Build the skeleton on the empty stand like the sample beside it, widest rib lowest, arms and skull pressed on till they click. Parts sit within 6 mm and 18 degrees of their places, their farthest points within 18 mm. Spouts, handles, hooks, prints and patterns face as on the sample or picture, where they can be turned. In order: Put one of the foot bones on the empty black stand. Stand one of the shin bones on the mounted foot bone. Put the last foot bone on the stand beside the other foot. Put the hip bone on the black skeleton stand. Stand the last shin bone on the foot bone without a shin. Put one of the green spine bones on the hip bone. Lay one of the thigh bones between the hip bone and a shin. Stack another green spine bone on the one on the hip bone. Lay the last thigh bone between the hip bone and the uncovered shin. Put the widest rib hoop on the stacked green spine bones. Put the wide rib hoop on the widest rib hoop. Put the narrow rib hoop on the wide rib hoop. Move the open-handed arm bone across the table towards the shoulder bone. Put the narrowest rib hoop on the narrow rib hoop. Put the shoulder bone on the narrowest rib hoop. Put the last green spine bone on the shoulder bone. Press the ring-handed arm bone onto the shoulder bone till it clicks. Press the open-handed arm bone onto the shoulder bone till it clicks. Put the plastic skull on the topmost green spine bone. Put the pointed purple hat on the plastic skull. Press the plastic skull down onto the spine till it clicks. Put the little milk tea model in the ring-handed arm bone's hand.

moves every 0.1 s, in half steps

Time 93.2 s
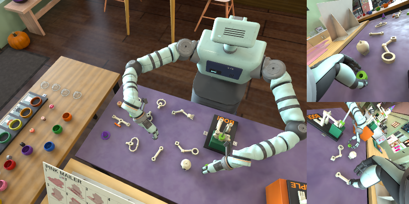C556 R480735362499600500572500431021t513522605i518556606m504556606e458707447 L548769331483594530587500549033t513483605i517438606m503437605e644723357

L503504501t500498500i500503500m500501500
Lt500501500i500499500m500501500
Lt500504501
Lt500502500
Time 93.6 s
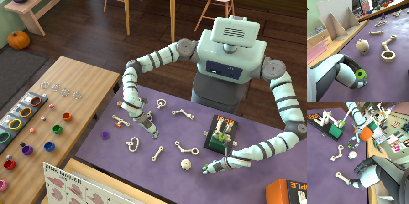C556 R480735362499600500572500431021t513522605i518556606m504556606e458707447 L548770331483594530587500549031t513482604i517439605m503438605e644723357

hold
Lt501494500i500505500m500506500
Lm500505501
Lm500505500
Lt500494500m500505500
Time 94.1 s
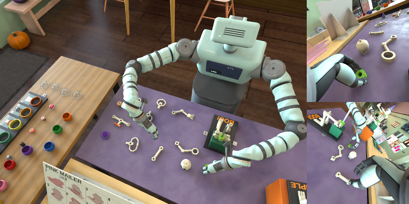C556 R480735362499600500572500431021t513522605i518556606m504556606e458707447 L548770331483594530587500549025t514479605i518442605m503442606e644723357

Lt500491499i500503500m500506500
Lt501487498i501504499
Lt501486497i501505499
Lt500487497i500506498
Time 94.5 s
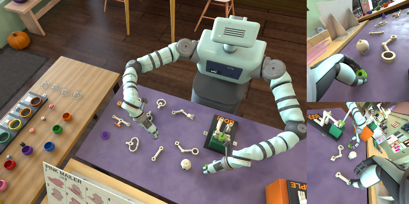C556 R480735362499600500572500431021t513522605i518556606m504556606e458707447 L548770331483594530587501549022t514478605i519443606m503442607e644723357

Lt499488497
hold
hold
R505510496500498500500t500496500i500503500m500504500 L501486504
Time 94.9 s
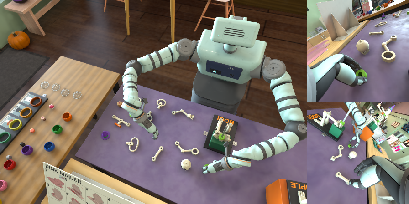C556 R480736362499600500572500431021t513522605i518557606m504556606e458707447 L548769331483594530587500549022t514478605i518443605m503442607e644723357

R508526488500496500500 L501468504
R511542483500494500500 L501446504t498498499i499501501
R514552480500492500500 L502428506t498496498
R516562475500488500500 L505414509502502499500i499502500
